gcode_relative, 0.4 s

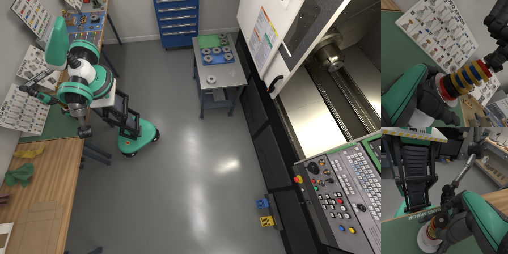R 402 -18 209, -23 -25 -94, -74 67 0, 24, tips 15 20 124, 15 74 125, 6 43 74, -10 40 66, -21 39 60. L 406 -35 86, 30 -95 -3, -95 -31 9, 96, tips 15 10 123, 21 -105 125, 4 -106 125, -13 -105 122, -28 -104 103. Base. Camera -684 943 1361, -4 -43 -90, -99 13 -2

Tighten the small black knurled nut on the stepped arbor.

T1 G91 G1 X0.7 Y-2.5 Z3.8 A0.0 B-0.1 C-6.5 S16.7
T1 M100 (thumb) 0.0 1.7 -0.9
T1 M100 (index) 0.1 -2.8 0.1
T2 G91 G1 X0.0 Y1.1 Z0.0 A0.0 B0.0 C0.0 S62.9
T2 M100 (thumb) 0.2 -10.0 0.3
T2 M100 (index) -0.1 16.4 0.3
T2 M100 (middle) 0.0 16.4 0.0
T2 M100 (ring) 0.1 16.7 0.1
T2 M100 (little) 0.0 8.5 4.3
